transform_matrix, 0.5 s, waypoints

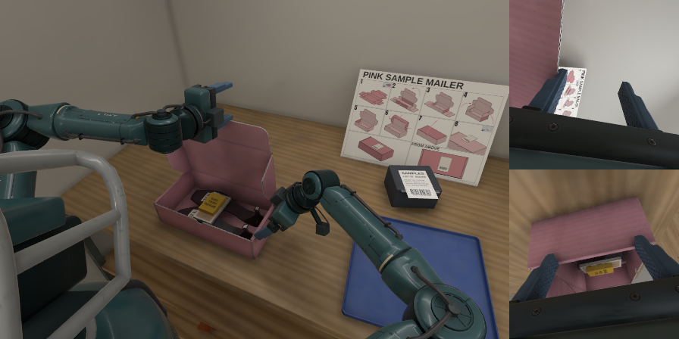R 485 -59 87, 1 59 -81, -100 2 0, 100. L 565 79 356, 98 -3 -18, 18 0 98, 67. Base. Camera 21 -297 695, 66 38 -64, 45 -89 -6
right matrix: -0.015 -1.000 0.005 0.485 -0.806 0.015 0.591 -0.059 -0.591 0.004 -0.807 0.087; gripper: 0.100
left matrix: 0.025 0.184 0.983 0.565 1.000 0.002 -0.026 0.079 -0.006 0.983 -0.184 0.356; gripper: 0.067
base: 0.000 0.000 0.000

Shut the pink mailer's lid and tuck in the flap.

right matrix: -0.011 -1.000 -0.002 0.485 -0.822 0.008 0.569 -0.059 -0.569 0.008 -0.823 0.075
left matrix: 0.021 0.187 0.982 0.548 1.000 0.002 -0.021 0.080 -0.006 0.982 -0.186 0.323; gripper: 0.070
